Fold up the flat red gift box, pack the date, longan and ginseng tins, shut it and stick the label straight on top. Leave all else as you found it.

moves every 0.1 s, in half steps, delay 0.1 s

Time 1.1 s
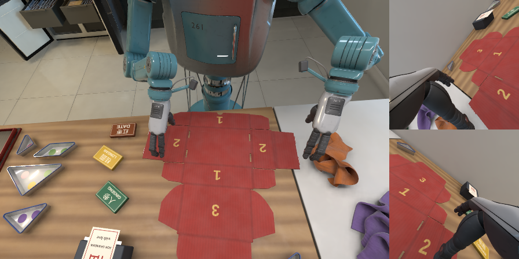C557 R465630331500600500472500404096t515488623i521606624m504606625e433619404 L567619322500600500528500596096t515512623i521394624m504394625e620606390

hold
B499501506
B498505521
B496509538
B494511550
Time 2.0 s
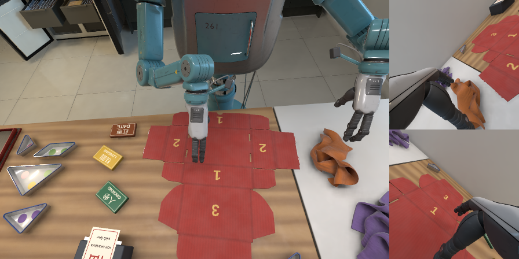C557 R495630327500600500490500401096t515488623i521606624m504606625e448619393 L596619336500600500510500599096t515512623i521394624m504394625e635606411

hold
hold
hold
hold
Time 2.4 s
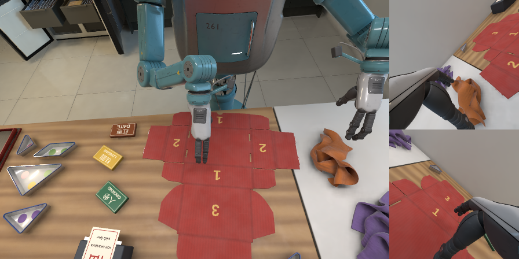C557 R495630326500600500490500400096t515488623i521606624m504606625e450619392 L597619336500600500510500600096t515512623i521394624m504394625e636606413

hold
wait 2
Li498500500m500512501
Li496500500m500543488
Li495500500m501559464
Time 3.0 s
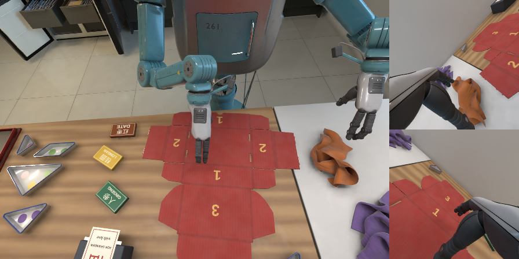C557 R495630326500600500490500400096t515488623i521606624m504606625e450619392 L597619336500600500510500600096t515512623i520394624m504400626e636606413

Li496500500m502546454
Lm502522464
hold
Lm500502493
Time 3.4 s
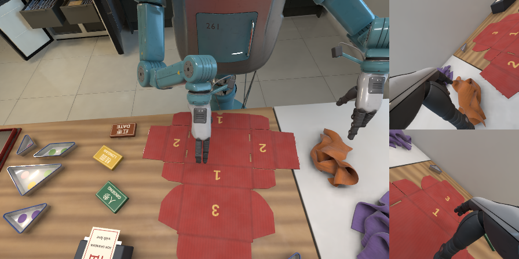C557 R495630326500600500490500400096t515488623i521606624m504606625e450619392 L597619336500600500510500600072t515512623i516395624m506455581e636606413

Lm500501495
R502496502498488502500e481492495 L489500506500512500500t500495501i500510501
R505490507497462505500e447478485 L466502516498534502500t500490501i500515501
R506484513495440505500e433472488 L448504526498552502500t500489501i500516497
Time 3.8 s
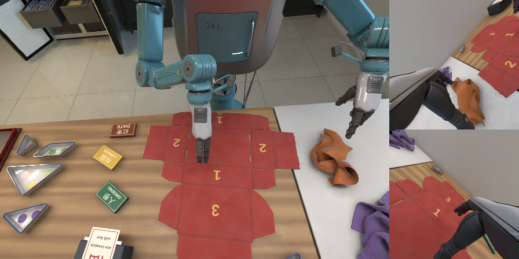C557 R496629327499600499497499400096t515488623i521606624m504606625e448618392 L595619337500600500516500599066t515510624i516400625m506457575e637606413

R507482515495432505500e442478494 L440504529498560502500t500489500i500513490
R509482515495432507500e455480498 L441504531496562503500t500489495i500513483
R511482514495432507500 L443504531497562505500t500488488i501511486
R509482515497432505500 L442504529499562504500t500488483i500503492
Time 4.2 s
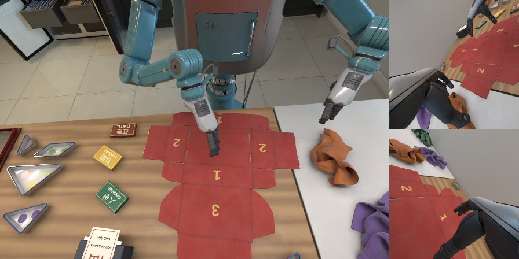C557 R497626329495600494545497411096t515488623i521606624m504606625e436613390 L583620344498600498556503583041t515495622i516421612m506457575e637605414

R507482515497432505500 L442504529499560504500t500490486i500502498
R506482513495434507500 L442502529498560502500t499497497i500502499e489506472
R508484513495434507500 L442502529498560502500t500495501i501508498m500500498e481510465
R508484513495432507500 L442504529499560504500t500498499i500501500m500499500e476512460
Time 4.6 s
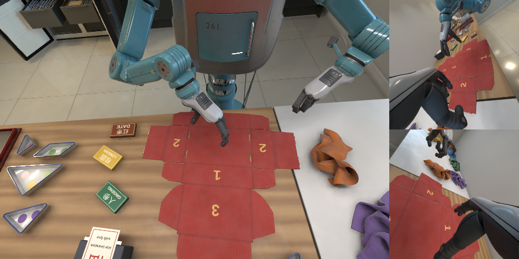C557 R499622332495599488582497443096t515488623i521606624m504606625e430608388 L570621350495600499587505550028t515484609i516425607m506457575e636605410

R506482513495432507500 L440504529499560504500t500497498i500502500m500500499
R506486511497444505500 L442504529498562502500t500503498i499497501m500500501
R503492508498470502500 L442504529498562502500t501501499
L453504523499548504500t501500498i500498500
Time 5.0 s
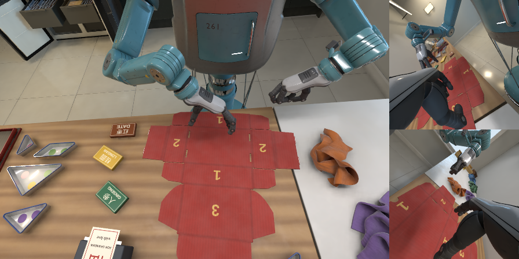C557 R500619335497598483598500483096t515488623i521606624m504606625e428603384 L558622356493600500600507507026t515483608i516426607m506457574e631607401

L476500513498524502500t501498499
L492500503t500499499
hold
hold
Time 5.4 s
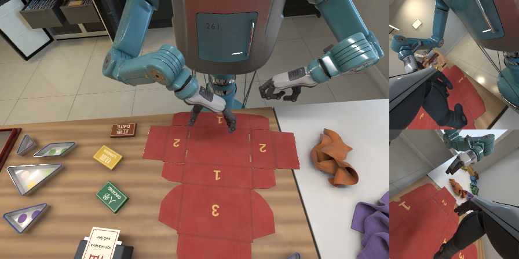C557 R500619335497598483599500484096t515488623i521606624m504606625e428602384 L553622358492600500599508490026t516482606i516425607m506457574e626609395

R500506498 L502504500
R500518498e497516496 L502516500502500500500e511504496
R500536500e494534491 L500534498e521512490
R500550498502500500500e492546489 L499548496e523522490
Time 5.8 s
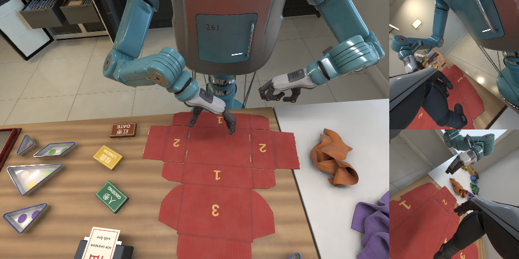C557 R500622335497598483599500484096t515488623i521606624m504606625e428604384 L553625359492600501599508490026t516482606i516425607m506457574e627609395

R500554498e492548491 L500554498e522526496
R500548502e492546491 L500550502e518526497
R500542502e492544489 L500542502e517526495
R500534500e491540485 L500534500e516524489
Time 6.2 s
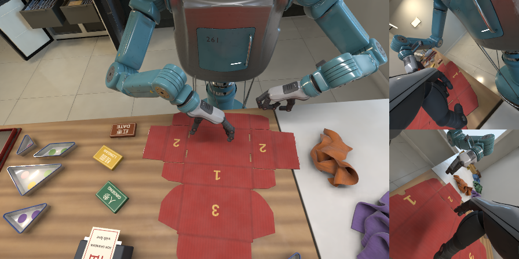C557 R500632335497599484599500484096t515488623i521606624m504606625e426614382 L553636358492600501599508490026t516482606i516425607m506457574e631614394

R500522500e493534483 L500522500e516518487
R500506502498500500500e496514489 Le511504492
hold
hold
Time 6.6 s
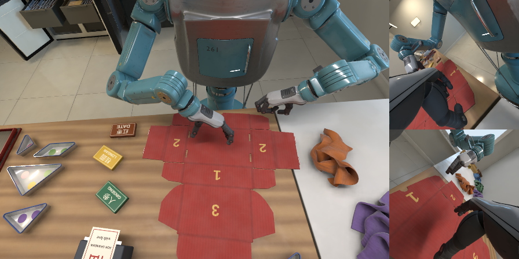C557 R500636335497598483599500484096t515488623i521606624m504606625e425620379 L553639358492600501599508490026t516482606i516425607m506457574e634618392

L500502500500500500500
L500502500
Re493494497
R500500500e482476493
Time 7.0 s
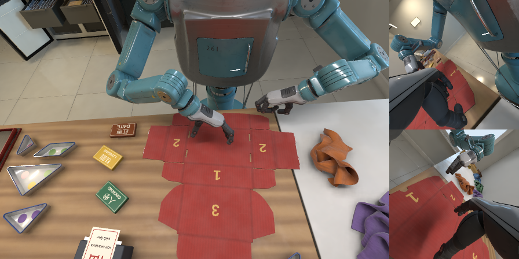C557 R500636335497598483599500484096t515488623i521606624m504606625e425620379 L553639358492600501599508490026t516482606i516425607m506457574e634617392

Re472460489
Re470454489
Re474458491
hold
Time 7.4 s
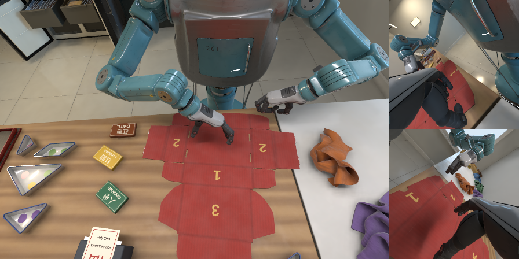C557 R500636335497598483599500484096t515488623i521606624m504606625e420613377 L553639358492600501599508490026t516482606i516425607m506457574e634618392

hold
hold
R498538500 L498540500
R498572500502500500500 L496574501
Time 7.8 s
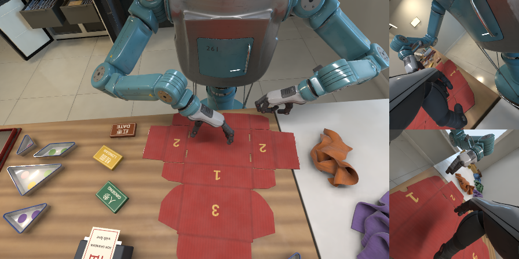C557 R500637335497598482599500484096t515488623i521606624m504606625e418610377 L553640358492600501599508490026t516482606i516425607m506457574e634618392

R498570500 L496558501
R498546500 L500520500498500502500
R498532500
R500528500
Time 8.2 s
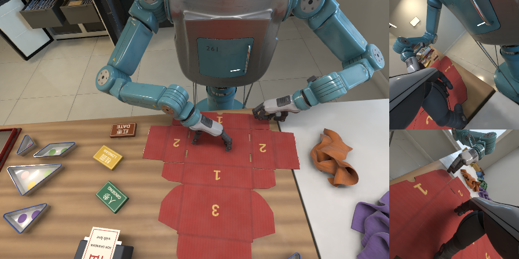C557 R500650335497599483599500484096t515488623i521606624m504606625e418616381 L552650359491600501599509490026t516482606i516425607m506457574e634621396

R500520500
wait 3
Rm500502501
L499500496
Rt501501501
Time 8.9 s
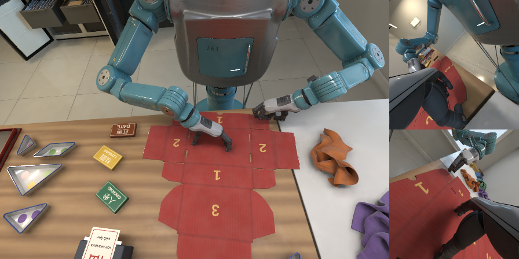C557 R500650335499598482599498484096t515487623i521605624m504605625e417617382 L552650359491600500599509490026t516482606i516425607m506457574e634621396

Ri500501500
Rm500503501
Rt502502501
hold
Rm501504501 Le513476492
Le523452484
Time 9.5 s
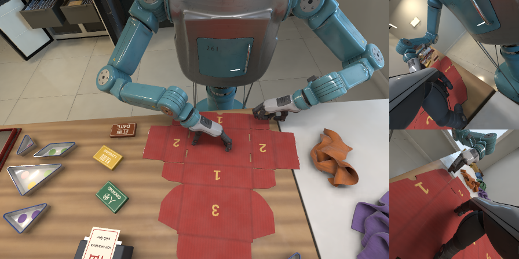C557 R500650335499598482599498484096t515487623i521605624m504605625e417617382 L552650358491600500599509490026t516482606i516425607m506457574e634621396

Le525444479
Ri501502499 L500500498500500500500e521448482
Rm500504500 Le522438478
Le517444481
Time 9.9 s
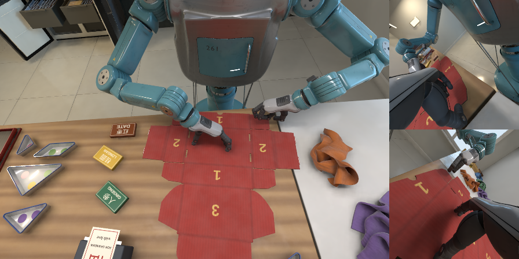C557 R500650335500598482599497484096t515488623i521605624m504605626e417617382 L552650359491600500599509490026t516482606i516425607m506457574e638612392

Ri500503499m500505500 Le512456486
Ri500504499 Le508460486
Rt502502501 Le506462487
Rm500505499 Le504468489
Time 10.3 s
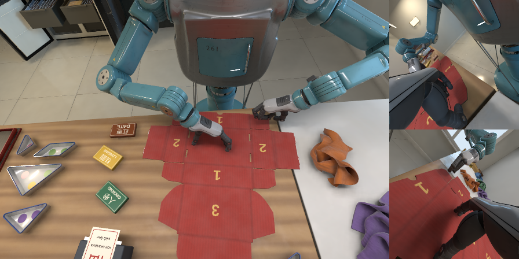C557 R500650335499598482599498484096t515488623i521606624m504606626e417617382 L552649358491600500599509490026t516482606i516425607m506457574e641601389

Ri500499500
Rm500505499
hold
hold
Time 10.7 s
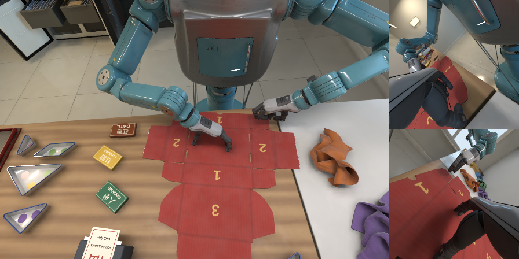C557 R500650335499598482599498484096t515487623i522607624m504607625e417617382 L552649358491600500599509490026t516482606i516425607m506457574e642597388

R500522500 L498522498
R500526500i499499501 L493540497
Rm500503501 L489532498
Rt502504501i500498500 L486512499
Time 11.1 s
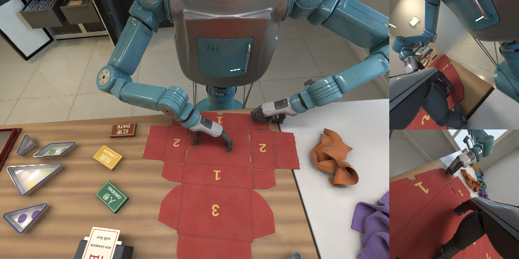C557 R500650335499598482599498484096t515486623i521606624m504608624e418617382 L551654358491600500599509490026t516482606i516425607m506457574e641599387

L482504499
Ri500499500m500501501 L482502499t501500500
Rt502505502m500500501 L488494500
Rt502506502i500498501 L490486502
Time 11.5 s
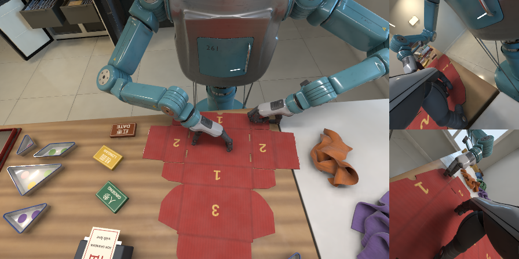C557 R501650335499598482599498484096t515485622i521606624m504609625e418617382 L549654358492600500599508490028t517484607i516425607m506457574e639601385

Ri500496501m500499501 L490478502t501497499
Rt503507502i500494501 L490474500t500496499
Ri500493502m501498501 L488470500
Rt504508503i500492503 L482468501t499496498
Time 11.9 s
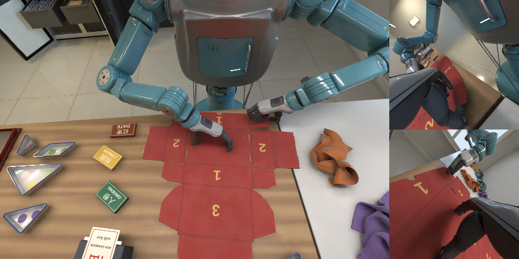C557 R501650335499598482599498484096t514485622i521605624m504609625e417617382 L548650359491600500599508490028t518484607i516425607m506457574e639600384

Rt504509503i500490503m501498501 L474466501t499495498
R496526501i500488503m501497501 L466468502
Rt505509503 L460474501t499495498
Rt505510503 L450482503t498495498e469508461
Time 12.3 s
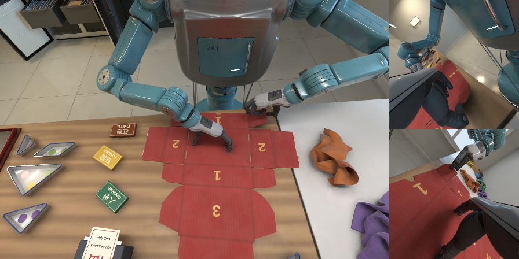C557 R501650335500598482599497484096t514486622i520603625m504607625e417617382 L543643359492600500599508491027t518483607i516425607m506457574e637599381

Rt506509503i501489502 L443494502t498495498e462512458
L438510505
Rt507509503i502488503 L436526506
Ri502487503 L440538503t498503502
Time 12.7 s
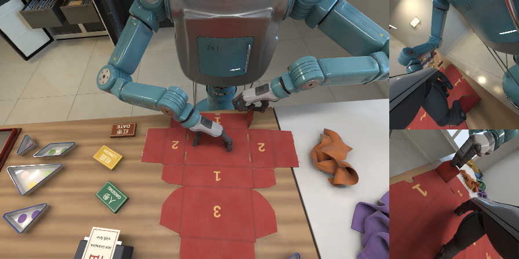C557 R501650335500598482599497484096t513487623i520602625m504607626e418617382 L532638360491600499599508490018t516474602i516425607m506457574e630600373

Rt508509503 L447550501
Ri502488502 L452540503t499505503
L464540503t499504502
Rm500498500 L478538500t500504502
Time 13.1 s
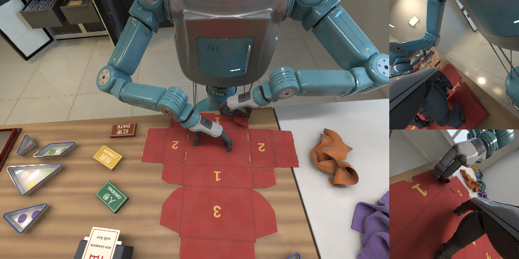C557 R501650334500598482599497484096t514488623i520602625m505607626e417617382 L521647361492600500599508490023t515479606i516425607m506457574e620608367

Ri502487503 L490530500t500503501
Rt508508503i502488503 L500512498t501502501
L522470496
L544432494
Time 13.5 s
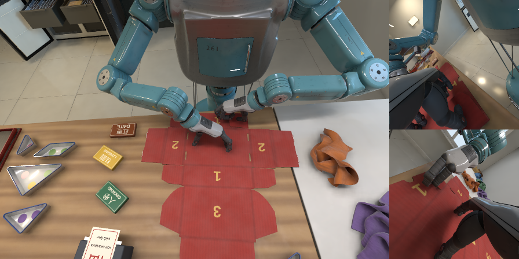C557 R501650334500598482599497484096t515488623i521602625m505606625e418617382 L520651362491600500599509490027t515483607i516425607m506457574e618611367

L566422492t501500500
L579432488t501499499
L586450472
Rm499500500 L587470456t500499499
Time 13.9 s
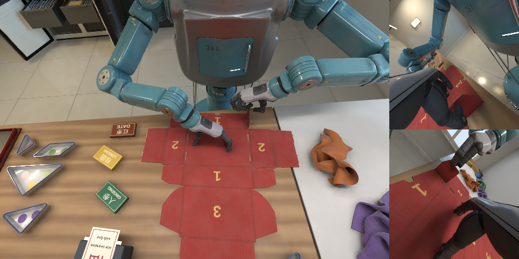C557 R501650334500598482599497484096t515488623i521602625m505605625e418617382 L534636359491600500599509490027t516483607i516425607m506457574e629601372

L585494440t500499500
L581512432
Rm500501500 L577526429
L574536428e510496512
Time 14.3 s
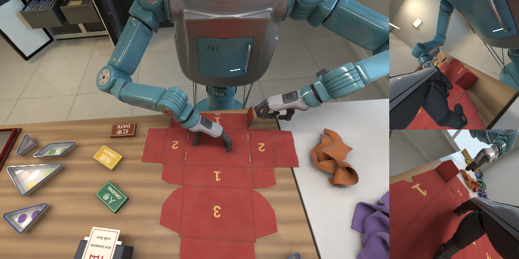C557 R501650334500598482599497484096t515488623i521602625m504605625e418617382 L552635347490600500599509490026t516482607i516425607m506457574e638595381

L574540428e503498504
L571542430
L551558444
L527568459
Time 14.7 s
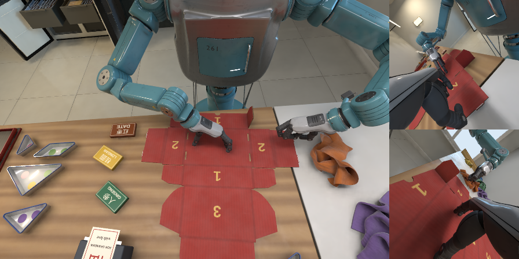C557 R501650334500598482599497484096t515488623i521602625m504606625e418617382 L567643333490600500599510490026t516482607i516425607m506457574e639596382

L510548476
Rt508507502
L500504498
hold
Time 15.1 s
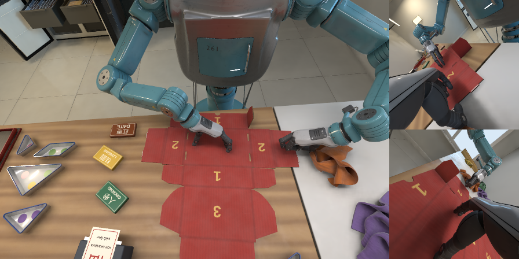C557 R501650334500598482599497484096t515488623i521602625m504606625e418617382 L569651329491600500599509490026t516482607i516425607m506457574e637599381

hold
hold
hold
L500500498
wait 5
L495516505500496500500
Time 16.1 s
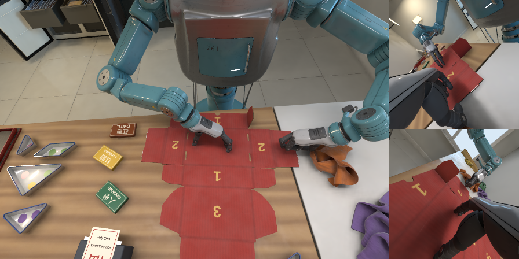C557 R501650334500598482599497484096t515488623i521602625m504606625e418617382 L569651329491600500599509490026t516482607i516425607m506457574e637599381

L490526510500492500500
L487520506
L486508503
Rt507508503 L484504499
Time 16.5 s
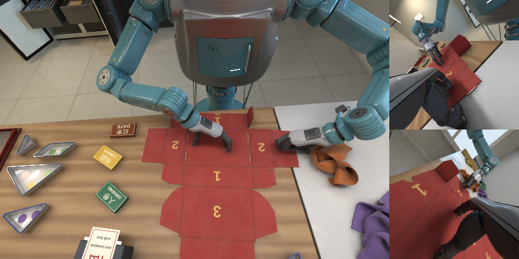C557 R501650334500598482599497484096t515488623i521602625m504606625e418617382 L567654330491600500599509494026t516482606i516425607m506457574e637600382

L482502499
L488494500
L492484499
L492476499
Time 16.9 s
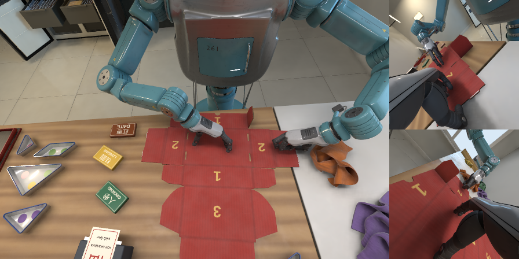C557 R501650334500598482599497484096t515488623i521602625m504606625e418617382 L565653330492600500599508494027t516483607i516425607m506457574e637601381

L490472500
L486470501t500497498
L480466502
L472466501
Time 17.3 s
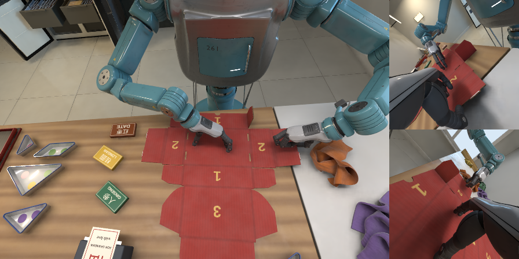C557 R501650334500598482599497484096t515488623i521602625m504606625e418617382 L564646330491600499599508494028t516484607i516425607m506457574e637599380

L466466502t500496497
L456468504e488492480
L448474503t501496498e483494475
L440486503t500497499
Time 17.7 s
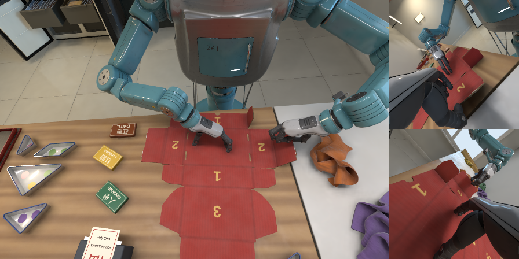C557 R501650334500598482599497484096t515488623i521602625m504606625e418617382 L558639331492600499599508494025t516481606i516425607m506457574e635597378

L436498504
L434514504
L442520503t501501501
Rt507507502 L482498491t501503501
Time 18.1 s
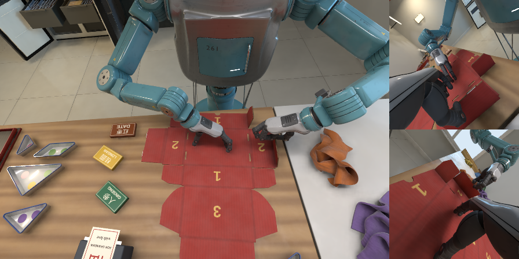C557 R501650334500598482599497484096t515488623i521602625m504606625e418617382 L545638332491600499599509494021t516477604i516425607m506457574e630598371

L524470473t501504502
L530472444t500504501
L514494420t499502501
L502508408
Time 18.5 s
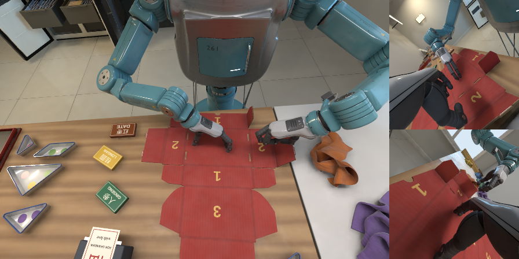C557 R501650334500598482599497484096t515488623i521602625m504606625e418617382 L548634324491600500599509494025t517481606i516425607m506457574e627598368

L500516411e445498457
L499536427e453504468
L499556447e462514479
L498572468
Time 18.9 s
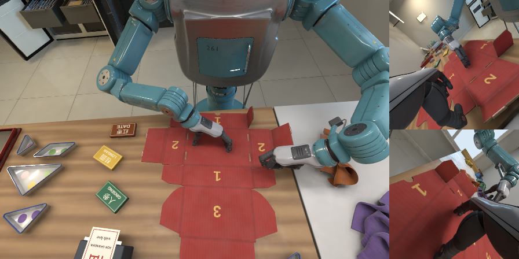C557 R501650334500598482599498484096t515488623i521602625m504606625e418617382 L548640307491600500599509494026t516482606i516425607m506457574e617598360

L498572480
L498546490
L499518496
Ri502488502
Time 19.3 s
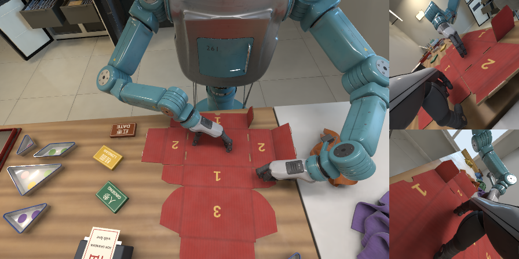C557 R501650334500598482599498484096t515488623i521602625m504606625e418617382 L547651304491600500599509494026t516482606i516425607m506457574e612603359

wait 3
Ri502487503
hold
hold
Ri502488503
Ri502488502
hold
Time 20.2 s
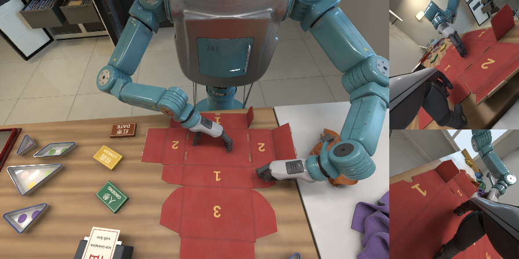C557 R501650334500598482599497484096t515488623i521601626m504606625e418617382 L547651304491600500599509494026t516482606i516425607m506457574e612603359

L498510498
Rt506508502 L494524499
Rt506507501i502487503 L490526500
Ri502488503 L488514500
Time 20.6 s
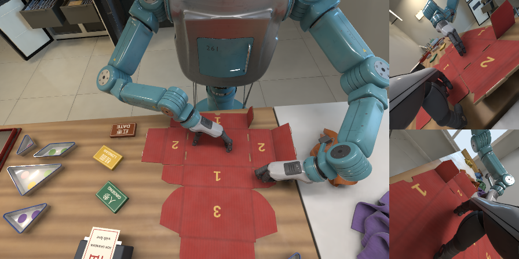C557 R501650334500598482599497484096t515487623i521602625m504606625e418617382 L547654304491600500599509494026t516482606i516425607m506457574e611604359

Rt506506501i502487503 L484504499
Rt506505501i502488503 L480504500
Rt506504500 L484498499
Ri502488502 L490488500
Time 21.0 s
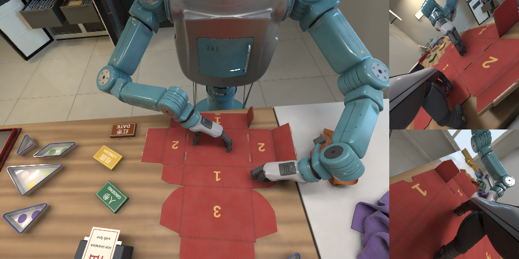C557 R501650334499598482599498484096t516488623i521602625m504606625e418617381 L544654304492600500599508494027t516482607i516425607m506457574e609605359

L490480500
Rt503504501i502489502 L490474500t500498499
Rt501504501 L488472500
Rt505504501i502488503 L482470501t500497498
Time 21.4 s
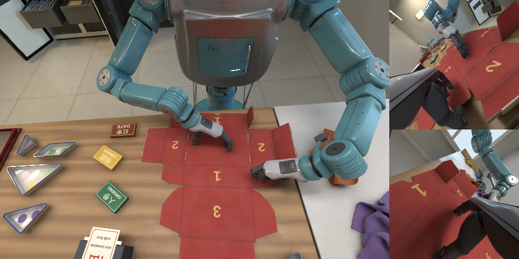C557 R501650334500598482599497484096t516488622i521601625m504606625e418617382 L543650304491600500599509494028t516484607i516425607m506457574e610604358

Rt500505501 L476468500t500496498
Rt501504501 L468468502
Rt503504501i502489502 L458474504
R494528503503500504500t504505501 L450482503t500496498e477488486
